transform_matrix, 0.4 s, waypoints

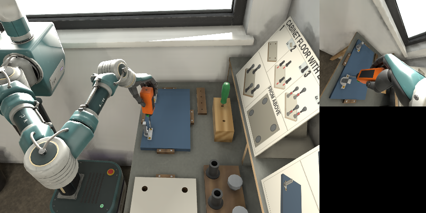R 445 -20 193, 30 -9 -95, 22 98 -2, 36, tips 13 19 125, 21 69 125, 5 71 124, -13 72 122, -28 68 110. Base. Camera 608 -721 851, -11 70 -70, 99 10 -6
matrix: -0.927 0.221 0.304 0.445 0.202 0.975 -0.092 -0.020 -0.317 -0.024 -0.948 0.193; gripper: 0.036; thumb: 0.013 0.019 0.125; index: 0.021 0.069 0.125; middle: 0.005 0.071 0.124; ring: -0.013 0.072 0.122; little: -0.028 0.068 0.110
base: 0.000 0.000 0.000

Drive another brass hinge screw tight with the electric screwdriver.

matrix: -0.947 0.053 0.316 0.444 0.042 0.998 -0.042 -0.022 -0.318 -0.026 -0.948 0.199; gripper: 0.021; thumb: 0.024 0.060 0.109; index: 0.020 0.050 0.119; middle: 0.005 0.059 0.121; ring: -0.012 0.064 0.121
